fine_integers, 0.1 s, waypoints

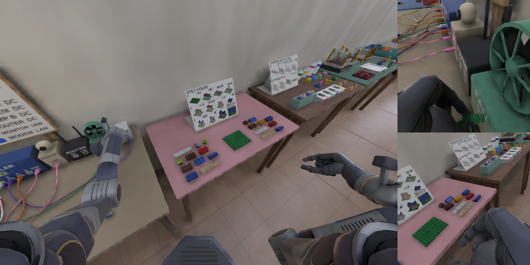R 360 -381 259, 45 56 -69, 78 -62 0, 9, tips 15 29 124, 15 64 126, 6 43 74, -10 40 66, -21 39 59. L 596 565 43, 45 30 -84, 56 -83 0, 0, tips 16 -36 124, 16 -57 125, 7 -45 63, -10 -43 56, -22 -42 51. Base. Head 0 46. Camera 112 0 671, 70 0 -72, 0 -100 0
35957,-38119,25931,-23563,-11326,-10036,948,1528,2929,12444,1530,6417,12574,617,4335,7402,-967,3994,6610,-2117,3910,5923,59579,56453,4282,-27390,-8344,-8110,40,1600,-3566,12407,1625,-5730,12545,650,-4482,6320,-992,-4310,5607,-2195,-4167,5056,0,0,0,-6,7989

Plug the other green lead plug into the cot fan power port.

35889,-38185,25944,-23644,-11295,-10052,892,1563,2932,12439,1507,6381,12572,633,4332,7412,-969,4001,6611,-2096,3902,5925,59505,56460,4240,-27416,-8290,-8111,0,2053,-4650,12111,1841,-4425,12143,650,-4482,6221,-1014,-4243,5586,-2135,-4114,5107,-18,-17,-1,66,7938
